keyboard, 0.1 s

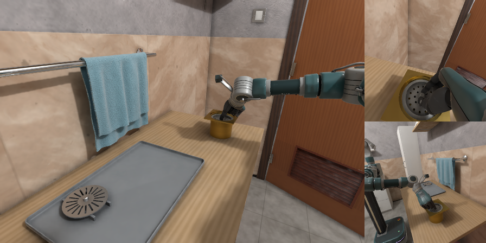R 191 329 815, -36 89 27, 54 -4 84, 1, tips 16 36 124, 16 58 126, 6 45 63, -10 43 56, -22 42 51. Base. Camera 418, 1 40 92, 100 -2 0

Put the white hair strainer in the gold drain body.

> z2 index 0 1 0
